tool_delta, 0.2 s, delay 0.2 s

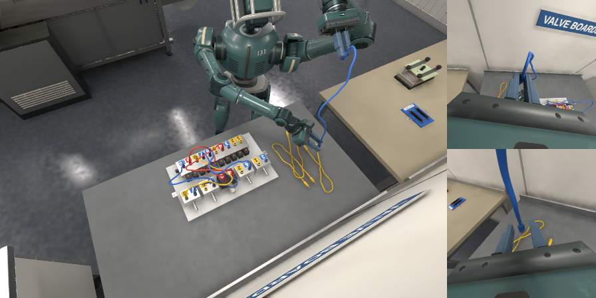R 425 853 512, 81 47 -35, -39 0 -92, 32. L 382 466 614, 23 50 -83, -96 0 -27, 11. Base. Camera 1955, 1 87 50, 100 -1 0

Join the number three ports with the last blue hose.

R500501499500500500468 L500500500500500500489 B500500500
